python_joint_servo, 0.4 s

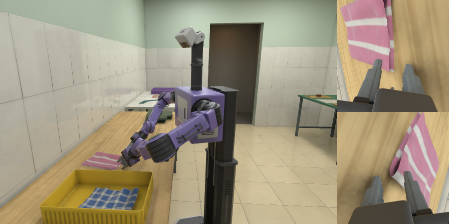R joints 35 80 102 135 -165 -40 -14, 421 -197 32, 66 35 -67, 59 31 75, 36. L joints 76 33 70 114 -147 -47 -10, 467 -41 39, 50 -54 -67, -46 49 -74, 35. Torso joints 738. Base. Camera 443 1107 616, -20 -95 -24, -98 21 -1
right.servo_j([0.608, 1.397, 1.781, 2.361, -2.877, -0.704, -0.244])
right.gripper.move(0.036)
left.servo_j([1.324, 0.581, 1.228, 1.990, -2.573, -0.825, -0.169])
left.gripper.move(0.035)
torso.move(0.738)
base.move(0.000, 0.000, 0.000)

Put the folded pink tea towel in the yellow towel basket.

right.servo_j([0.602, 1.335, 1.817, 2.317, -2.810, -0.731, -0.297])
left.servo_j([1.323, 0.581, 1.228, 1.989, -2.575, -0.825, -0.168])
